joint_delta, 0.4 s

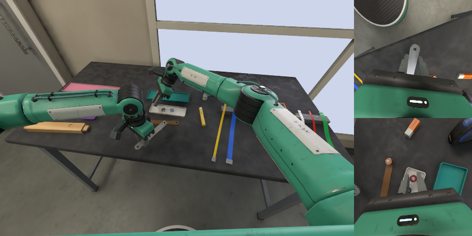R joints 79 2 -84 44 -71 73 -70, 727 93 48, -15 52 -84, 97 26 -1, 21. L joints 84 39 -92 119 83 -87 40, 479 123 67, 0 0 -100, 65 76 0, 24. Torso joints 624. Camera 136 -1 565, 68 -2 -73, -3 -100 0

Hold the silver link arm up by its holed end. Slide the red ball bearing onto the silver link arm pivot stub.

R557581505625532541548480 L529420507374532493293476
